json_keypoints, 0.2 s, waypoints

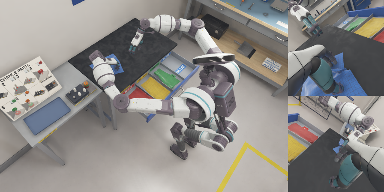R 825 -25 930, 0 1 -100, -1 100 1, 57, tips 21 19 153, 30 96 154, 6 97 154. L 867 238 843, 1 0 -100, 17 99 0, 73, tips 21 -12 153, 30 -104 155, 6 -105 155. Base. Camera -5 928 2158, 31 -44 -84, -75 -66 7
{"right": {"points": [824.6, -25.9, 1049.6, 825.0, -63.1, 929.2, 824.5, 13.7, 930.0], "thumb": [21.4, 19.2, 153.2], "index": [30.0, 96.5, 154.5], "middle": [6.0, 96.6, 154.4]}, "left": {"points": [866.0, 238.7, 962.9, 874.4, 283.8, 842.8, 858.8, 192.5, 843.1], "thumb": [20.8, -11.7, 153.4], "index": [30.3, -104.4, 154.5], "middle": [5.9, -105.0, 154.9]}, "base": [0.0, 0.0, 0.000]}

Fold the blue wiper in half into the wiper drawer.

{"right": {"points": [824.3, -25.8, 1049.8, 824.7, -63.4, 929.4, 824.2, 14.1, 930.2], "thumb": [21.5, 18.8, 153.2], "index": [30.0, 96.6, 154.5], "middle": [6.0, 97.3, 154.1]}, "left": {"points": [866.1, 238.6, 958.8, 874.5, 283.9, 838.6, 858.9, 192.1, 839.0], "thumb": [21.0, -12.0, 153.5], "index": [30.2, -103.8, 155.3], "middle": [6.0, -105.2, 154.9]}}
